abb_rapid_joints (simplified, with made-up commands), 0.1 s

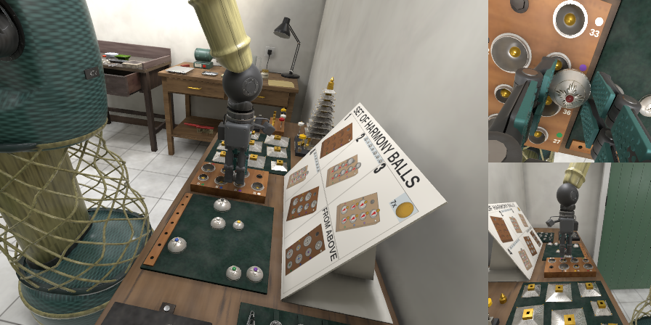R joints 138 5 11 116 -27 -25 33, 661 -166 77, 1 -1 -100, -6 -100 1, 37. Torso joints 577. Camera 705 -696 429, -4 86 -52, 99 10 8
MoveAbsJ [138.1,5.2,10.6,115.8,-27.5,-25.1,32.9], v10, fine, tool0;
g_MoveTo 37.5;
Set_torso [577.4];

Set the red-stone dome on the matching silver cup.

MoveAbsJ [139.6,2.2,12.2,120.3,-26.8,-22.1,36.3], v300, fine, tool0;
g_MoveTo 31.8;
